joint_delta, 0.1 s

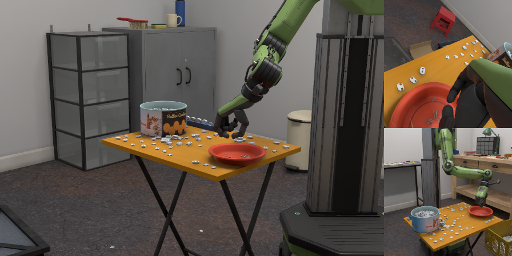R joints 7 33 78 -98 106, 388 -495 65, 2 4 -100, -41 -91 -5, 0, tips 18 36 107, 19 58 108, 7 44 74, -10 40 66. Torso joints 658. Base. Camera 1784 -603 444, -97 0 -24, -1 100 1

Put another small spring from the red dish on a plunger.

R547483435429611500t500500500i500500500m500500501r500500501 B500500500
